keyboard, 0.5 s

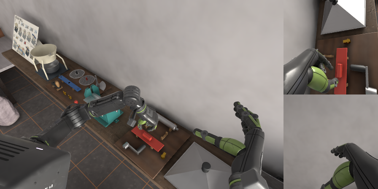R 168 350 279, -40 19 90, 87 -22 44, 96, tips 15 -12 123, 21 106 124, 4 106 125, -13 107 122, -28 104 102. L -9 720 533, -26 95 14, -96 -27 8, 13, tips 15 -27 124, 15 -66 125, 6 -44 74, -10 -40 66, -21 -39 59. Camera 837, -2 68 73, 100 3 0

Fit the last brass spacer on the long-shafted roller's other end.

L> d50 f14 s42 k11 e16 j2 x1
